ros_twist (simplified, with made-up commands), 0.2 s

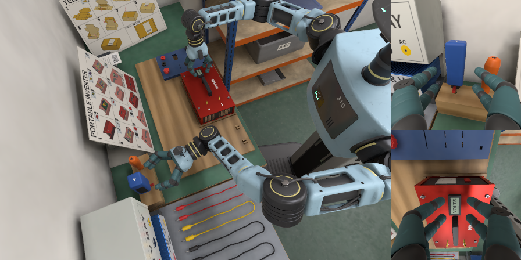R 482 -340 108, -4 15 -99, -97 -26 0, 38, tips 19 -27 131, 19 27 131, -19 27 131, -19 -27 131. L 676 125 165, 90 42 -16, 42 -91 0, 66, tips 18 41 131, 19 -41 131, -19 -41 131, -19 41 131. Base. Camera 519 333 896, 1 -44 -90, -99 10 -6

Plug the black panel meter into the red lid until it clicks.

right_twist: {linear: {x: 0.005, y: -0.002, z: 0.000}, angular: {x: 0.00, y: 0.00, z: 0.00}}
right_gripper: {position: 0.038}
right_thumb: {thumb_x: 0.000, thumb_y: 0.000, thumb_z: 0.000}
right_index: {index_x: 0.000, index_y: 0.000, index_z: 0.000}
right_middle: {middle_x: 0.000, middle_y: 0.000, middle_z: 0.000}
right_ring: {ring_x: 0.000, ring_y: 0.000, ring_z: 0.000}
left_twist: {linear: {x: 0.000, y: 0.000, z: 0.000}, angular: {x: 0.00, y: 0.00, z: 0.00}}
left_gripper: {position: 0.066}
left_thumb: {thumb_x: 0.000, thumb_y: 0.000, thumb_z: 0.000}
left_index: {index_x: 0.000, index_y: 0.000, index_z: 0.000}
left_middle: {middle_x: 0.000, middle_y: 0.000, middle_z: 0.000}
left_ring: {ring_x: 0.000, ring_y: 0.000, ring_z: 0.000}
cmd_vel: {linear: {x: 0.000, y: 0.000}, angular: {z: 0.00}}
